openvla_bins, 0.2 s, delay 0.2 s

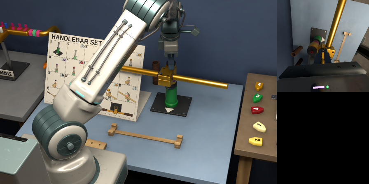R 121 -99 1469, 7 78 62, -4 63 -78, 8. Base. Camera 1860, -6 -78 -63

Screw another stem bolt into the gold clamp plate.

128 129 129 128 128 128 0 128 128 128
